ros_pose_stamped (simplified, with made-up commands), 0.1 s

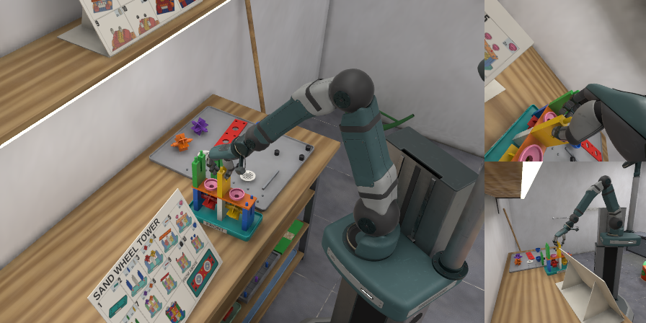R 234 -471 232, -8 -11 -99, 47 -88 6, 24, tips 15 27 125, 21 66 126, 4 67 125. Base. Camera 866 548 1332, -43 -62 -66, -83 55 3
pose: {position: {x: 0.2338, y: -0.4706, z: 0.2319}, orientation: {x: 0.968, y: 0.241, z: -0.054, w: 0.044}}
gripper: {position: 0.0243}
thumb: {thumb_x: 0.0153, thumb_y: 0.0270, thumb_z: 0.1247}
index: {index_x: 0.0215, index_y: 0.0658, index_z: 0.1255}
middle: {middle_x: 0.0040, middle_y: 0.0667, middle_z: 0.1251}
base: {forward: 0.0000, left: 0.0000, turn_left: 0.000}

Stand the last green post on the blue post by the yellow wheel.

pose: {position: {x: 0.2338, y: -0.4704, z: 0.2321}, orientation: {x: 0.968, y: 0.241, z: -0.054, w: 0.044}}
gripper: {position: 0.0327}
thumb: {thumb_x: 0.0153, thumb_y: 0.0223, thumb_z: 0.1246}
index: {index_x: 0.0215, index_y: 0.0704, index_z: 0.1255}
middle: {middle_x: 0.0040, middle_y: 0.0708, middle_z: 0.1250}
